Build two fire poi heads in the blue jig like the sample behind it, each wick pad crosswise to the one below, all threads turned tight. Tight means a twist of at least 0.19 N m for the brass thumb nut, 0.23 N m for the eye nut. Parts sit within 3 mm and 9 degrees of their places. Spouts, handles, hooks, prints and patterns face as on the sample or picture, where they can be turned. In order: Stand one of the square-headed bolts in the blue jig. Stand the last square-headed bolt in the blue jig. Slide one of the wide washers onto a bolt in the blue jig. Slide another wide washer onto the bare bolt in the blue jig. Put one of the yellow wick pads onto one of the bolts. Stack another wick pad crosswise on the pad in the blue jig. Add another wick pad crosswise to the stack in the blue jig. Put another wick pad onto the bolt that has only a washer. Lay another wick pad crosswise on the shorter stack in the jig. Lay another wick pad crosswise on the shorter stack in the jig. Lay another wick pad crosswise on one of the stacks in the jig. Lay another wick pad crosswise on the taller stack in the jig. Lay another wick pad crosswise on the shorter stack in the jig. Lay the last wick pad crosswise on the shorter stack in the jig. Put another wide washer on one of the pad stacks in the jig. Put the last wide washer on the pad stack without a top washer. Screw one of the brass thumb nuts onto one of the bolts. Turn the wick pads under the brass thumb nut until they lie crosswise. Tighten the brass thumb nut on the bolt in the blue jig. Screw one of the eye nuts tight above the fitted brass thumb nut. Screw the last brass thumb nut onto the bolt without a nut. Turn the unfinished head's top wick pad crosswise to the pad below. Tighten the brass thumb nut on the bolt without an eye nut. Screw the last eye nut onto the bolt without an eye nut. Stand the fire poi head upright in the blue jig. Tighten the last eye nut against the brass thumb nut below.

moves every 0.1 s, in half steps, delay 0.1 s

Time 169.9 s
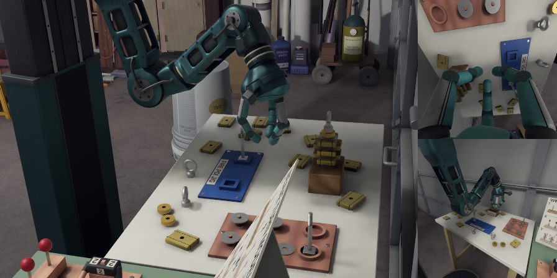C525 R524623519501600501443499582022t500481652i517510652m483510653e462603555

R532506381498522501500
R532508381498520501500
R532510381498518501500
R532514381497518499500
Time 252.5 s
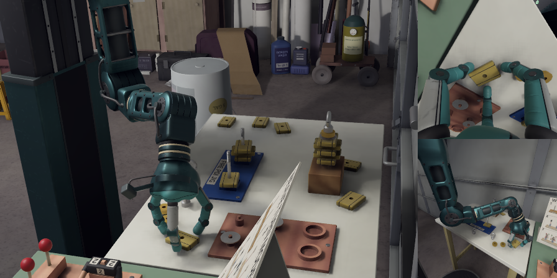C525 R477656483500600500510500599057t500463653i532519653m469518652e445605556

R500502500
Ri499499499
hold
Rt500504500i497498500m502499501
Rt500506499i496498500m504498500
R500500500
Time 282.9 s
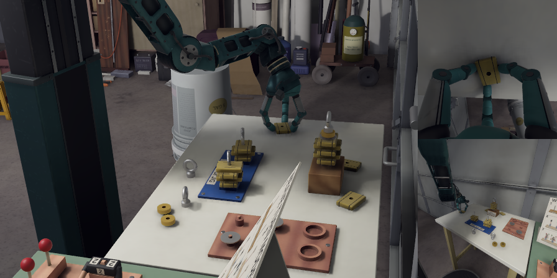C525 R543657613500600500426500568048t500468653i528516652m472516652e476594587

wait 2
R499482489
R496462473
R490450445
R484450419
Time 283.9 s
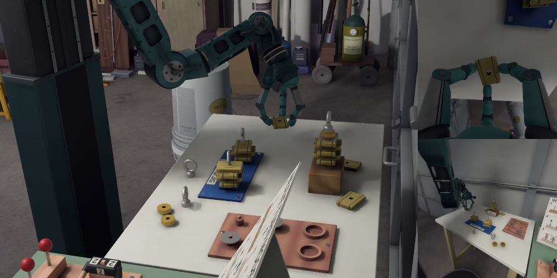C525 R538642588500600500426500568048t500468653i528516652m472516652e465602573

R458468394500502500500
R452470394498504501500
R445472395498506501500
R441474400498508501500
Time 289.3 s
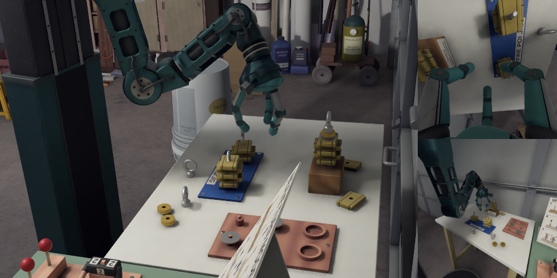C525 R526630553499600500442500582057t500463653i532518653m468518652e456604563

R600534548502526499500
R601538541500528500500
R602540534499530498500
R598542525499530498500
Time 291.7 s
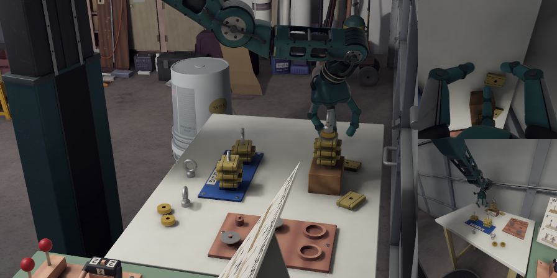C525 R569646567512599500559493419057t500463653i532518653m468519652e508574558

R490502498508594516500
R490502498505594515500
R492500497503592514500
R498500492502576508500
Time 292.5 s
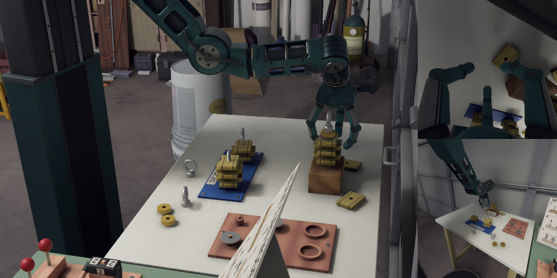C525 R570646561500600501446500416057t500463653i532518653m468519652e495586555

R520510459500580500500
R514516470500564500500
R508522480499542498500
R504516491497520499500
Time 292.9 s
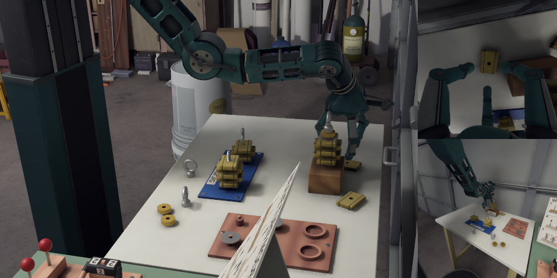C525 R573649555500600501415500447057t500463653i532518653m468519652e493588555

hold
hold
R500498500500500500500
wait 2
R501514497
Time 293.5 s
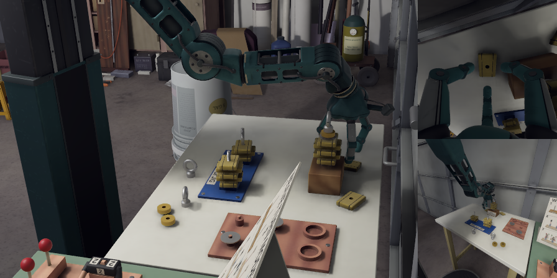C525 R573650554500600500413500452057t500463653i532518653m468519652e492588555

R501526497
R500530500500502500500
R500524500
R500518500
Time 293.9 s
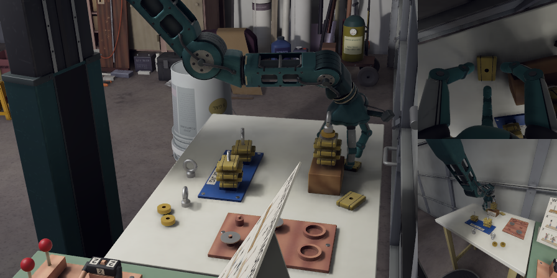C525 R573654553500600500412500452057t500463653i532518653m468519652e493588555

R500512500
hold
hold
hold
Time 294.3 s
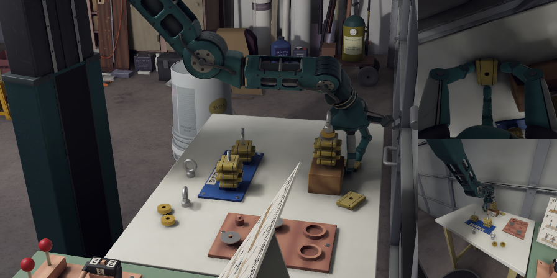C525 R573657553500600500412500452057t500463653i532518652m468519652e493587555

R500502500
Rt500505500i496498500m504498500
hold
Rt500505500m504498500
Rt500505500i496498500m504498500
Rt500505500i496498500m504498500
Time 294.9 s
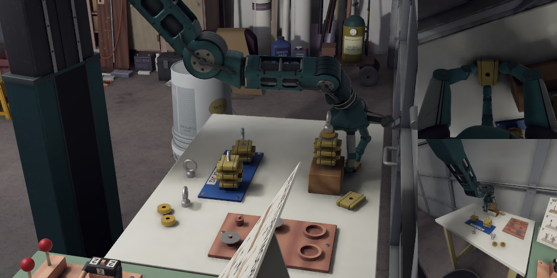C525 R573657553500600500412500452049t500469653i529517652m472516652e493587555

Rt500501500i496498500m501499500
Rt500501499i499499499
hold
Rt500502499
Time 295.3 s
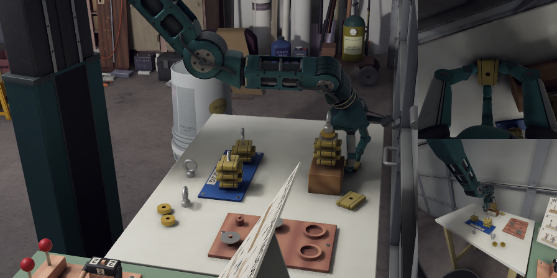C525 R573657553500600500412500452047t500470653i528516652m472516653e493587555

hold
R500502500
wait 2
R498476501
R497444504
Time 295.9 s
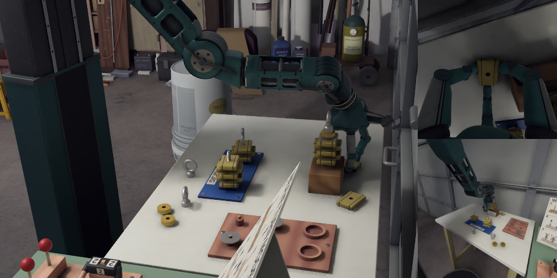C525 R573657553500600500412500452047t500470652i528516652m472516652e494587555

R493410508499496498500
R480390514500492500500t500501500m502499499
R461384524500488500500
R443390533500484500500
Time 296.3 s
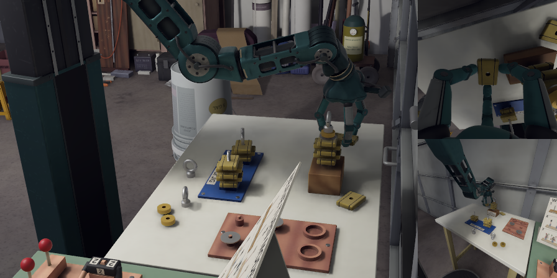C525 R570637556501600500414501449047t500470652i528516652m473516652e490590555

R420412540499480503500m501500500
R403434542499476503500
R387460538501472502500
R377484532502472504500
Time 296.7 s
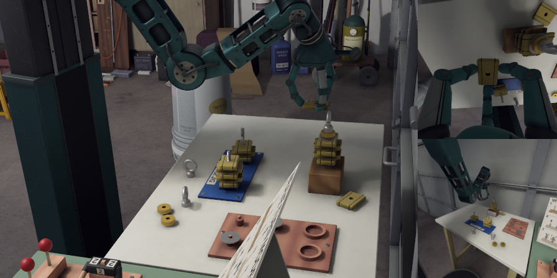C525 R553620564502600499423501436047t500470653i528516652m472516652e483595558

R373508519500474504500i499499500
R374526507499478503500
R381540495501482502500
R394550488501486502500
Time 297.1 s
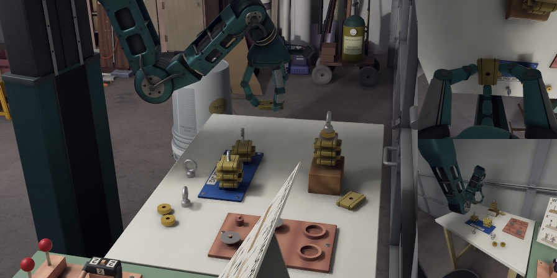C525 R526622567501600499435500424047t500470653i529516652m472516652e464602560

R422550488501492502500
R453542490
R479524495
R495510498
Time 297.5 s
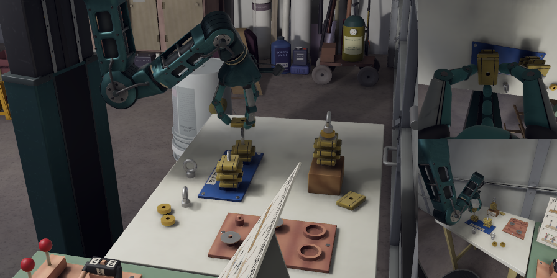C525 R511631565501600500439500421047t500470653i529516652m472516652e445605562

hold
hold
R503500501
R503502501
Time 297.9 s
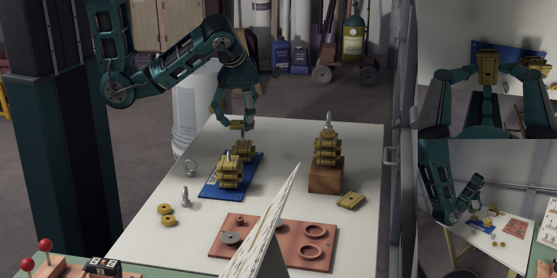C525 R511632565500600500439500421047t500470653i529516652m472516652e443605562

R503504501
R500508500
R500510500
R500508500
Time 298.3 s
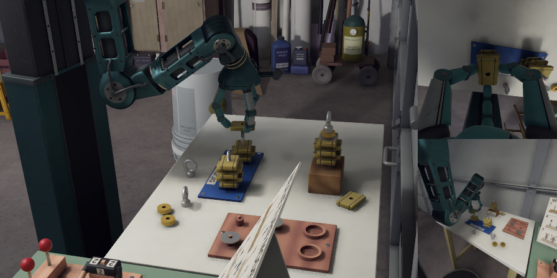C525 R512633565500600500439500421047t500470653i529516652m472516652e443605562

R500504500
hold
hold
R500518500
R498534501
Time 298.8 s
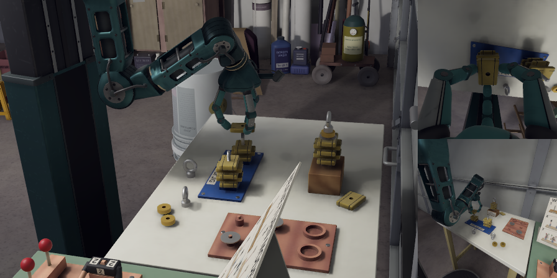C525 R512634565500600500439500421047t500470653i529516652m472516652e443605562

R498542501
R500538500
R500528500
R500516500
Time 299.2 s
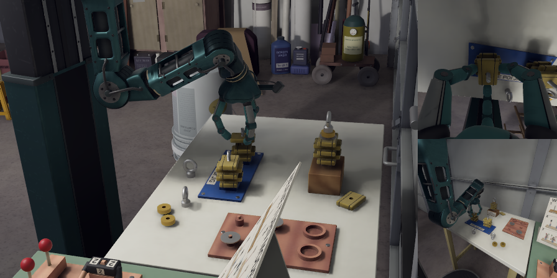C525 R512642565500600500439500421047t500470653i529516652m472516652e440605563

R500508500
hold
hold
hold
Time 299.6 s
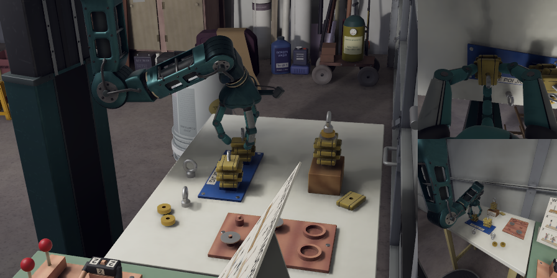C525 R512644565500600500439500421047t500470653i529516652m472516652e439605563

Rm501500500
Rt500501500i499500500
Rt500499500i501501500m499501500
Rt500498500i502501500m498501500
Rt500497500i503502500m497502500
Rt500496500i503502500m497502500
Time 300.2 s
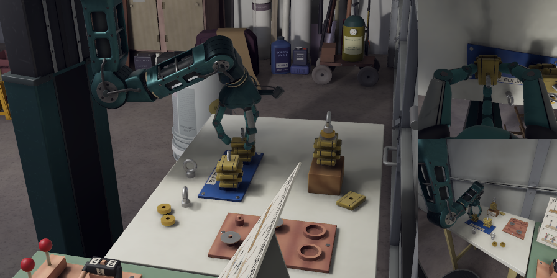C525 R512644565500600500439500421050t500469653i530517652m471517652e439605563

Rt500496500i501501500m498501500
hold
hold
hold
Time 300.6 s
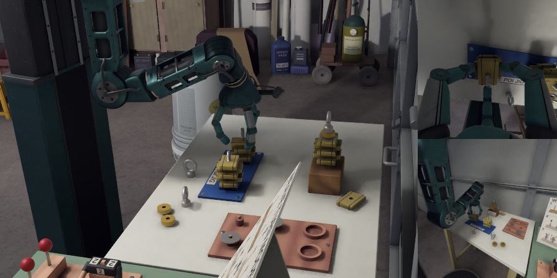C525 R512644565500600500439500421056t500464653i532518652m469518653e439605563

R505484488500502500500t500499500
R512470474500504500500
R525466447500510500500
R537470421501514502500
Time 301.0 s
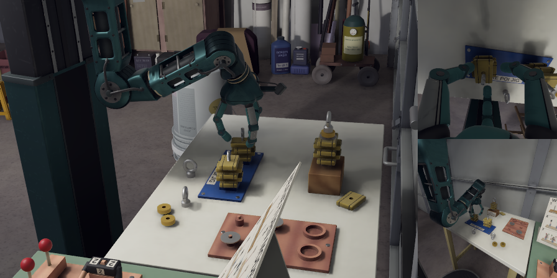C525 R514639559500600500436500423056t500463653i532518652m469518653e444605562

R547476402501514502500
R553480391498512501500
R553484386498510501500
R553488386500508500500
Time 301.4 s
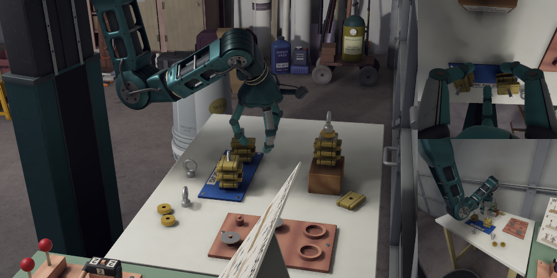C525 R523635540500600500430500429056t500463653i532518652m469518653e455604556

R553494386
R555500385
R555508385497498499500
R552514389
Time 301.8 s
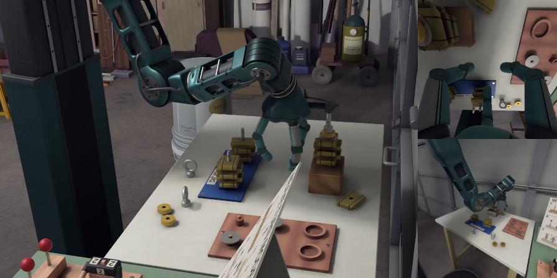C525 R535634516499600501428500430056t500463653i532518652m469518653e470598542

R547528398497496499500
R543542411
R527548442499496498500
R514544470499490498500
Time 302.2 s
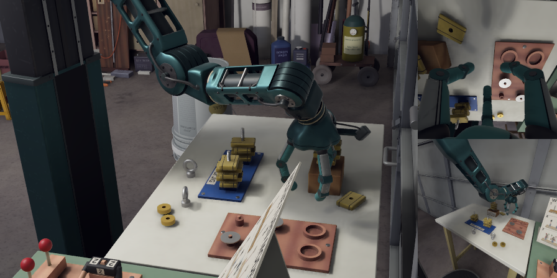C525 R544641495499600501430500429056t500463653i532518652m469518653e482587527

R507528487496460496500
R506510495489426492500
R507502496488408490500
R510500497487404491500
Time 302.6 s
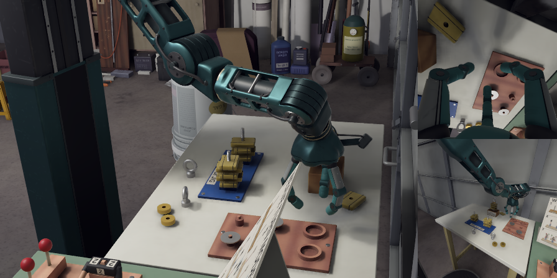C525 R546646492504600497460498408056t500463653i532518652m469518653e487580522

R509498496485406492500
R507498496482406496500
R507498496481406498500
R506498499482404500500
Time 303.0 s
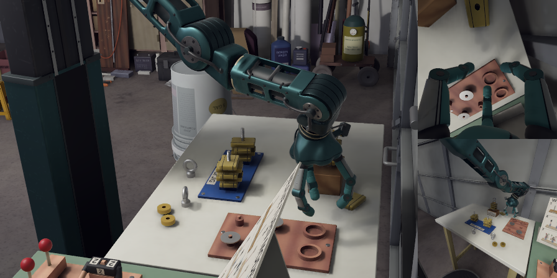C525 R548646491513599491528487405056t500463653i532518652m469518653e494572519

R504498500482406504500
R503498501484406508500
R502498499485406510500
R498500501486408512500
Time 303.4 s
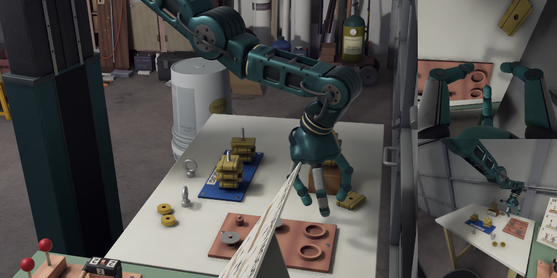C525 R549645491517598489582480447056t500463653i532518652m469518653e500567522

R497502504487408515500
R496502504490406516500
R496500504493406517500
R494502505496406518500
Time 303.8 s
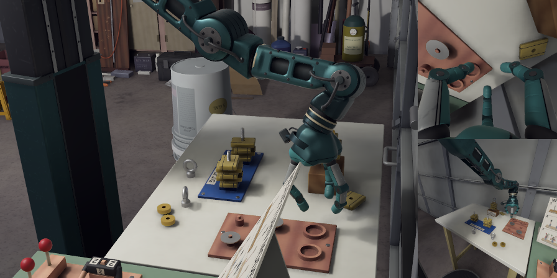C525 R548646491513599493597489521056t500463653i532518652m469518653e501572530

R494500505498406519500
R492500506500406518500
R491502504504406516500
R493502508504408513500
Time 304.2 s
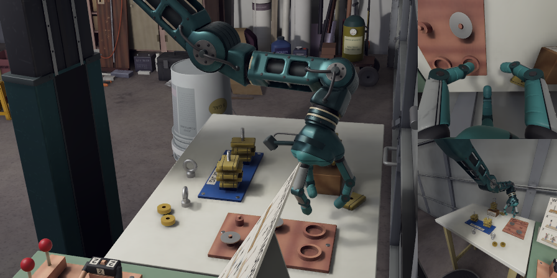C525 R546646492504600498569499573056t500463653i532518652m469518653e498577534

R506500513502432508500
R520500521501456502500
R538500532500460500500
R551502544500452500500
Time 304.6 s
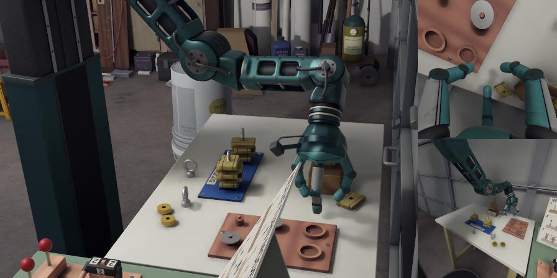C525 R549646495500600500529500596056t500463653i532518652m469518653e494583539

R558502549500444500500
R562504552502442499500
R558508549502446499500
R553512543502450499500
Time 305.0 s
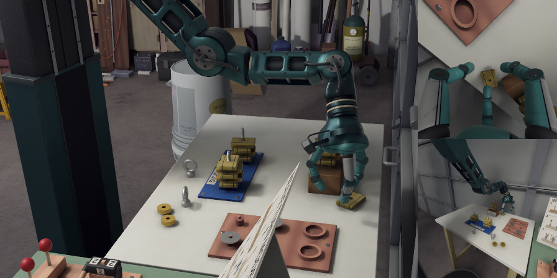C525 R561647506499600500489500599056t500463653i532518652m469518653e497583544

R538516532499464498500
R527518522499476498500
R512512510
hold
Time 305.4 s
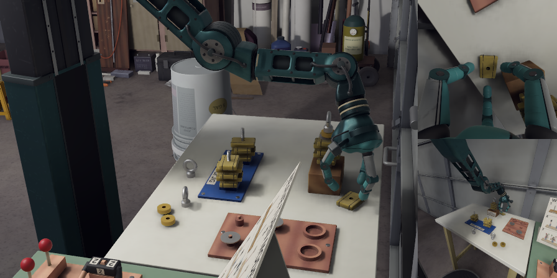C525 R569650512499600500465500594056t500463653i532518652m469518653e500580546

R500500500502500499500
hold
hold
R496512502499498498500
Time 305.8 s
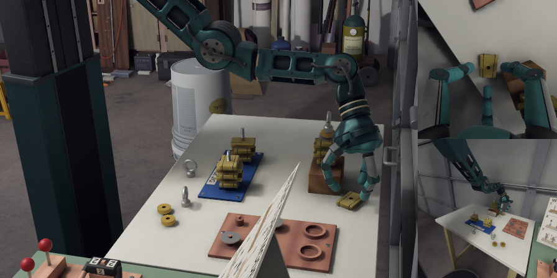C525 R569650512499600500465499594056t500463653i532518652m469518653e500580546

R494524505499496498500
R496528504
R498524501
R500518500
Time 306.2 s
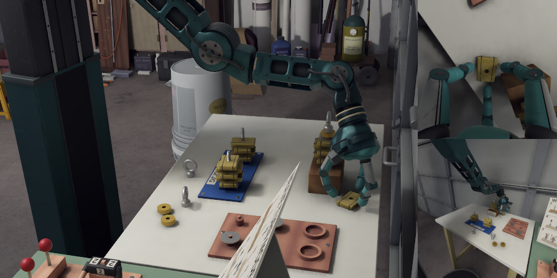C525 R568655513500600500463500593056t500463653i532518652m469518653e499581546

R500512500
R500506500
hold
R500502500
